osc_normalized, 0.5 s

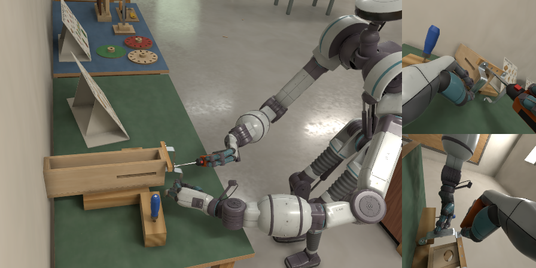R 762 186 965, 96 24 -12, -14 84 52, 35, tips 27 33 153, 30 90 155, 6 87 154. L 874 231 886, 19 -90 -40, -97 -11 -21, 2, tips 22 -40 153, 35 -62 154, 5 -64 154. Base. Camera 1146 1197 1888, -26 -76 -60, -97 23 13

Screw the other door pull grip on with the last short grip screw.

[-0.001, 0.005, 0.004, 0.000, 0.000, 0.000, 0.67, 0.000, 0.000, 0.000, 0.000, 0.000, 0.000, 0.000, 0.000, 0.000, -0.008, -0.005, 0.001, -0.010, 0.021, 0.001, 1.00, 0.008, -0.001, 0.001, -0.001, 0.004, 0.004, 0.000, 0.000, 0.000, 0.000, 0.000, 0.000]
